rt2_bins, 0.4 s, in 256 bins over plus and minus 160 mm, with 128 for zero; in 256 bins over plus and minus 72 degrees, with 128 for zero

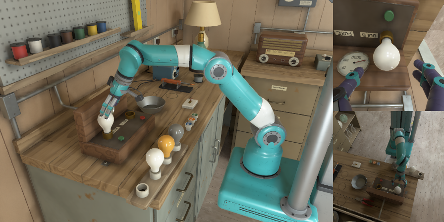R 593 165 1073, 45 7 -89, -15 99 0, 77, tips 0 -46 123, 10 45 124, -10 45 124. Camera 89 834 1500, 35 -81 -47, -92 -39 0

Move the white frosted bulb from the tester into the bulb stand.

0 135 128 113 128 128 128 99 128 132 127 128 123 127 128 123 127
